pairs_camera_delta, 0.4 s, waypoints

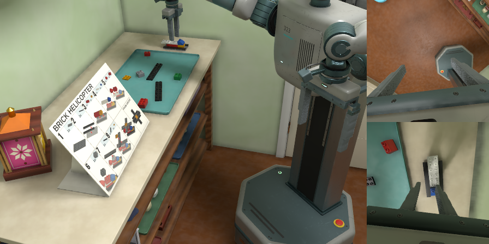R -49 -459 2100, 5 80 60, 52 -53 67, 42. L 362 27 1027, 5 80 60, -51 -49 70, 128. Base. Camera 1757, -5 -80 -60

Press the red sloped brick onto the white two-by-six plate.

R: position x=-71 y=+22 z=-15 rotation rx=+1.4 ry=+23.2 rz=+17.3 | L: position x=+0 y=+0 z=+0 rotation rx=+0.0 ry=+0.0 rz=+0.1 | base forward=+0 left=+0 turn_left=+0.0
